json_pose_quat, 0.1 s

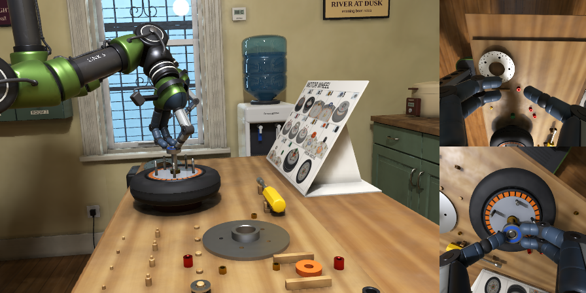R 444 -11 138, 0 0 -100, -58 81 0, 19, tips 0 -18 129, 12 18 131, -12 18 131. L 443 361 168, 0 0 -100, 100 -7 0, 30, tips 0 24 129, 12 -23 131, -12 -23 131. Base. Camera 486 -800 284, 7 98 -18, 100 -8 -4
{"right": {"position": [0.444, -0.011, 0.138], "rotation": [0.001, -0.305, 0.952, 0.001], "gripper": 0.019, "thumb": [0.000, -0.018, 0.129], "index": [0.012, 0.018, 0.131], "middle": [-0.012, 0.018, 0.131]}, "left": {"position": [0.443, 0.361, 0.168], "rotation": [0.000, -0.733, -0.680, 0.001], "gripper": 0.030, "thumb": [0.000, 0.024, 0.129], "index": [0.012, -0.023, 0.131], "middle": [-0.012, -0.023, 0.131]}, "base": [0.000, 0.000, 0.000]}

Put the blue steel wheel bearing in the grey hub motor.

{"right": {"position": [0.444, -0.011, 0.118], "gripper": 0.004, "thumb": [0.000, -0.014, 0.127], "index": [0.012, 0.016, 0.130], "middle": [-0.012, 0.016, 0.130]}, "left": {"gripper": 0.031}}
